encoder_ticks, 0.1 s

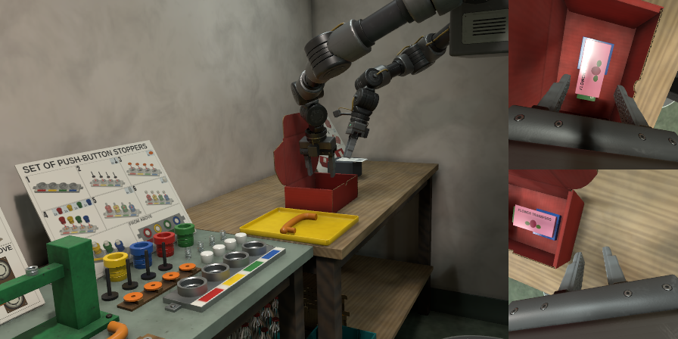R joints 59 38 -89 92 -49 -25 -78, 532 -198 877, 26 26 -93, 50 -86 -10, 30. L joints 65 6 -97 60 -56 -7 -130, 545 19 851, 1 -27 -96, -100 -1 -1, 68. Torso joints 892. Base. Camera -69 1464 1160, 51 -84 -18, -86 -51 -5
2718,2475,1039,3099,1495,1764,1158,30,2787,2120,945,2734,1412,1964,571,68,892,0,0,2048

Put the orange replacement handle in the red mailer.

2719,2474,1039,3099,1493,1763,1159,30,2804,2191,943,2809,1387,1964,568,66,892,0,0,2048
